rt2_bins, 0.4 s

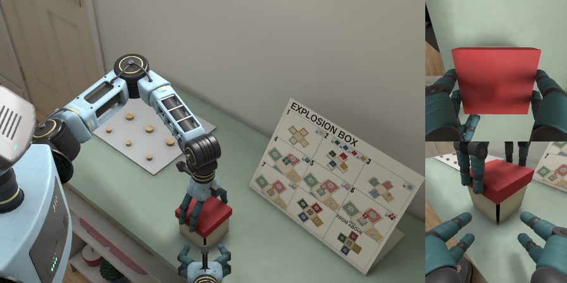R 429 110 56, -6 90 -42, 100 6 0, 68, tips 19 -42 127, 19 42 127, -19 42 127, -19 -42 127. L 425 222 96, 0 0 -100, 67 74 0, 109, tips 19 63 132, 19 -62 132, -19 -62 132, -19 63 132. Base. Camera 462 -608 1121, -1 73 -68, 100 2 0

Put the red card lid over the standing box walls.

0 128 128 128 128 128 128 101 128 128 128 128 128 128 128 128 128 128 128 128 128 128 128 128 128 128 0 128 129 127 128 126 127 128 126 127 128 130 127 128 128 128
